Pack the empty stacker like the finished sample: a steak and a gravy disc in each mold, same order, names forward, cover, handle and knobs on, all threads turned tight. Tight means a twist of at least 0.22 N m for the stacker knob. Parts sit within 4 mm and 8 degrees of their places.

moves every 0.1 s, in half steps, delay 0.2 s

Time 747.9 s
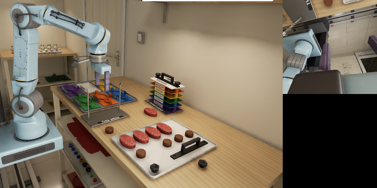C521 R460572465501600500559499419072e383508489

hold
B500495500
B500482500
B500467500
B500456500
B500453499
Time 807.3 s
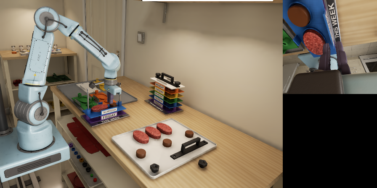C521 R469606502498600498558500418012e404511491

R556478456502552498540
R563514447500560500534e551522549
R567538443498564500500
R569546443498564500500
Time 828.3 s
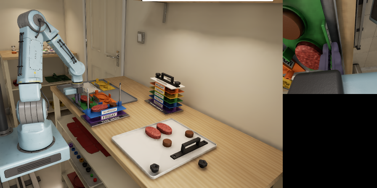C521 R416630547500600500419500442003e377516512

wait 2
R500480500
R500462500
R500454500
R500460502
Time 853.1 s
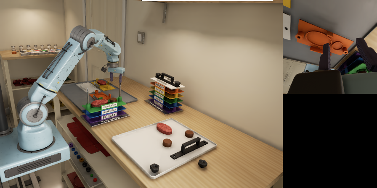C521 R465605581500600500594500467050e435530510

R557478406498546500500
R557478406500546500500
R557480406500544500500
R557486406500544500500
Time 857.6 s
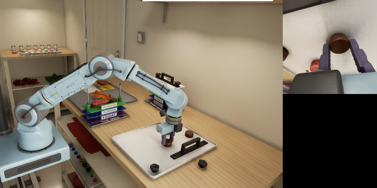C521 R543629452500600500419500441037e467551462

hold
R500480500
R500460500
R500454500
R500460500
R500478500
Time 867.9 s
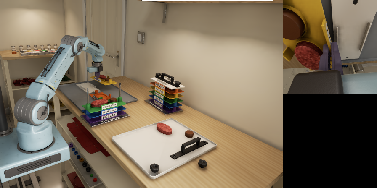C521 R433614619500600500428500431003e412543543

R527456407500466500500
R527456407500466500500
R527456407500468500500
R527456409500468500500
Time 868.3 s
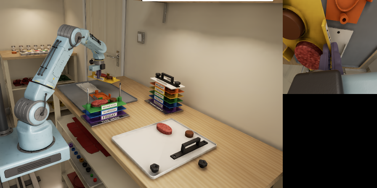C521 R439606599500600500448500414003e415529525

R529458407500466500500
R527458407500466500500
R527456407500466500500
R527456409500468500500
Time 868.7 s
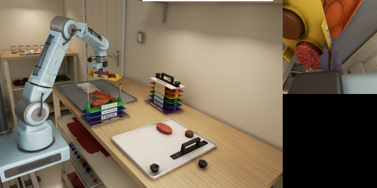C521 R445597579500600500471500404003e413519509

R529458407500468500500
R529462405500466500500
R531464404500466500500
R531466404500466500500
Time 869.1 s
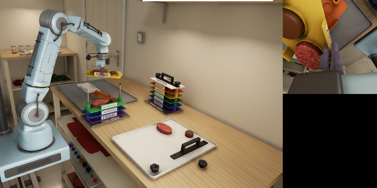C521 R451588558500600500496500400003e408513494

R528466403500464500500
R529470405500466500500
R530476402500466500500
R528484403500464500500
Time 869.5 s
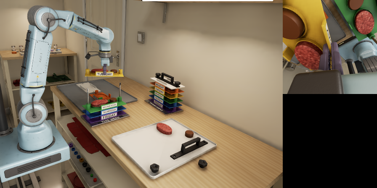C521 R457581537500600500522500403003e401510483

R528500403500464500500
R529514405502466500500
R524526421502472500500
R516526442500480500500
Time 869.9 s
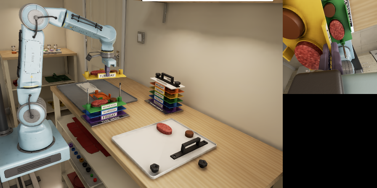C521 R464578516501600500547500412003e395508476

R509518469500488500500
R503504492500496500500
R500498502
R500498502
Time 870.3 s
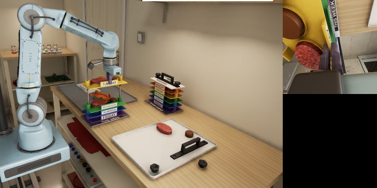C521 R468583503500600500561500421003e395508475

R500500500
R500504500
R500508500
R500510500
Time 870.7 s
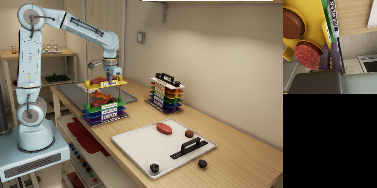C521 R468583503501600500561500421003e395508475

R498508500
R500508500
R500508500
R500508500
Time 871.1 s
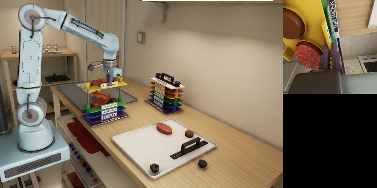C521 R468585503501600500561500421003e396508475

hold
hold
R500504500
R500530500
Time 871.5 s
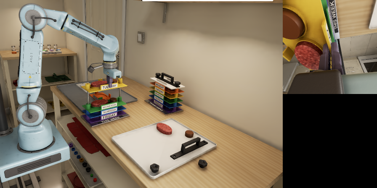C521 R468587503501600500561500421003e397508475

R500558500
R500576500
R498574500
R498556500
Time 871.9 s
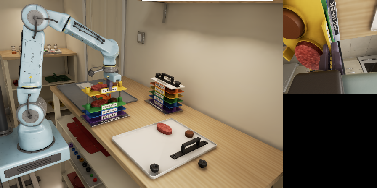C521 R468593503501600500561500421003e399509476

R500532500500500500510
R498514500500500500506
R500504500
hold
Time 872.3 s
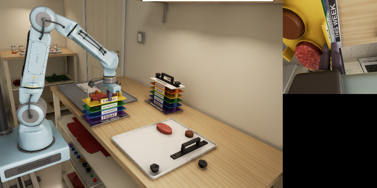C521 R468606503501600500561499421006e405510478

hold
hold
R498498502
R498492502
R498460502
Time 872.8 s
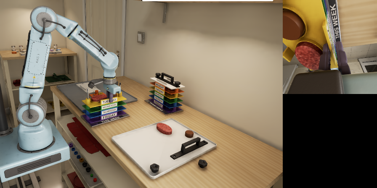C521 R468607503501600500561500421012e405510478

R504430502500504500500
R530444503500524500500
R561476504500544502540
R579492504500556502540
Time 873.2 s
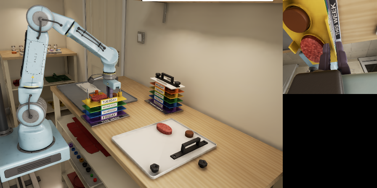C521 R468598503501600500560499420012e401509477

R581490504500562500540
R583490506500564500540
R583494506500562500532
R583504506500564500500
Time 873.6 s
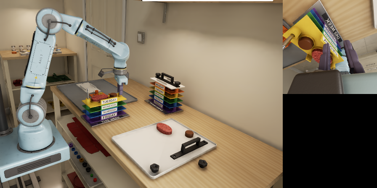C521 R483594504500600500525500403033e412512480

R581516506500562500500
R581536506500560500500
R577552504500558500500
R569568503500554500500e572546521
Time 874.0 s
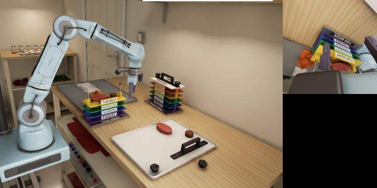C521 R501594506500600500478500402065e426518485

R565574504500550500500
R562578502500548498500
R559576504500546498500
R549562503500538500500
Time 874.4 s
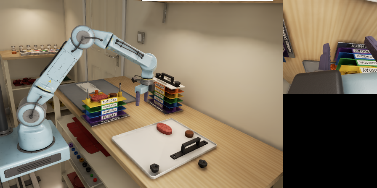C521 R516608507499600500441500419065e442528491

R538548502500528500500
R520526502500516498500
hold
R500498500500500500500
